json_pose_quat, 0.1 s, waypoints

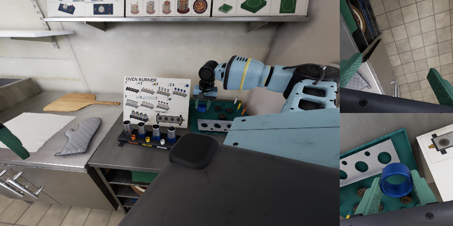R 301 -637 167, 6 -16 -98, 93 37 0, 47. L 431 31 341, 0 0 -100, 0 100 0, 110. Base. Head -55 36. Camera 121 -72 535, 46 -66 -59, -82 -57 0
{"right": {"position": [0.301, -0.637, 0.167], "rotation": [0.072, 0.561, 0.824, -0.049], "gripper": 0.047}, "left": {"position": [0.431, 0.031, 0.341], "rotation": [0.001, 0.000, 1.000, 0.000], "gripper": 0.110}, "base": [0.000, 0.000, 0.000], "head": [-0.960, 0.629]}

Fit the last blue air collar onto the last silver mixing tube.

{"right": {"position": [0.426, -0.512, 0.178], "rotation": [0.069, 0.574, 0.815, -0.050], "gripper": 0.038}, "head": [-0.942, 0.628]}
